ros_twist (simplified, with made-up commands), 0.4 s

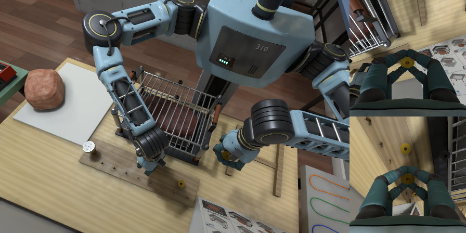R 490 -164 101, 0 0 -100, -95 33 0, 0, tips 19 -6 130, 19 7 131, -19 7 130, -19 -6 130. L 425 50 260, 0 1 -100, 35 94 1, 0, tips 19 5 130, 19 -8 130, -19 -8 130, -19 6 130. Base. Camera 638 -108 744, -50 -5 -87, -33 93 13

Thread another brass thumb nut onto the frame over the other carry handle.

right_twist: {linear: {x: -0.007, y: -0.133, z: 0.184}, angular: {x: 0.02, y: -0.02, z: 0.67}}
right_gripper: {position: 0.000}
right_thumb: {thumb_x: 0.000, thumb_y: 0.000, thumb_z: 0.000}
right_index: {index_x: 0.000, index_y: 0.000, index_z: 0.000}
right_middle: {middle_x: 0.000, middle_y: 0.000, middle_z: 0.000}
right_ring: {ring_x: 0.000, ring_y: 0.000, ring_z: 0.000}
left_twist: {linear: {x: -0.030, y: -0.083, z: -0.020}, angular: {x: 0.00, y: 0.00, z: 0.00}}
left_gripper: {position: 0.001}
left_thumb: {thumb_x: 0.000, thumb_y: 0.000, thumb_z: 0.000}
left_index: {index_x: 0.000, index_y: 0.000, index_z: 0.000}
left_middle: {middle_x: 0.000, middle_y: 0.000, middle_z: 0.000}
left_ring: {ring_x: 0.000, ring_y: 0.000, ring_z: 0.000}
cmd_vel: {linear: {x: 0.000, y: 0.000}, angular: {z: 0.000}}
